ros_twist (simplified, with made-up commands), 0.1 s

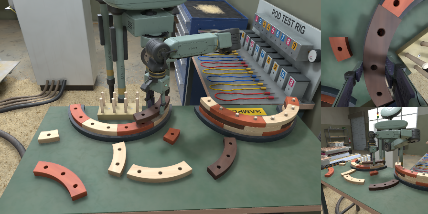R 524 -130 66, 0 0 -100, -89 -45 0, 46. Base. Camera 1244 -490 636, -72 38 -58, 44 90 4

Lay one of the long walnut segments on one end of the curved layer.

twist: {linear: {x: 0.001, y: -0.001, z: -0.045}, angular: {x: 0.00, y: 0.00, z: 0.00}}
gripper: {position: 0.036}
cmd_vel: {linear: {x: 0.000, y: 0.000}, angular: {z: 0.00}}
